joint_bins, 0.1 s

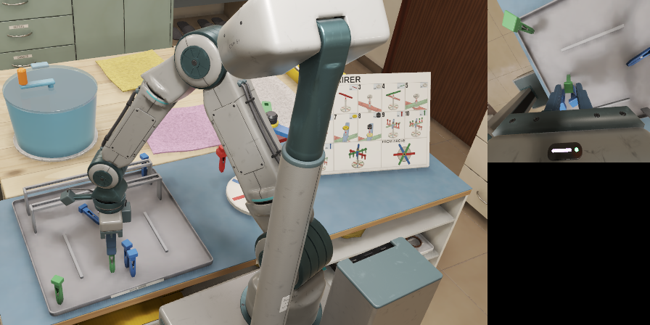R joints -15 34 19 122 -23 27 -21, 421 223 917, 0 1 -100, 96 -29 0, 28. Torso joints 588. Base. Camera -497 534 1901, 65 -46 -60, -51 -85 10

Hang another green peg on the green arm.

128 128 128 128 128 127 128 64 128 128 128 128
